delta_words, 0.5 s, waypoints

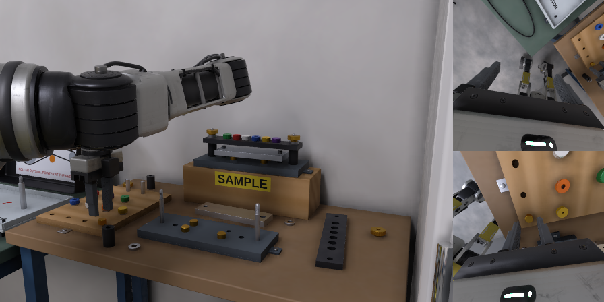R -276 306 853, 0 100 0, 42 0 91, 34. L -604 102 795, 0 100 0, 98 0 18, 110. Base. Camera 347, 0 21 98, 100 0 0

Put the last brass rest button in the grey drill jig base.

R down 24 away 1 tipaway 0 L right 0 B500500500
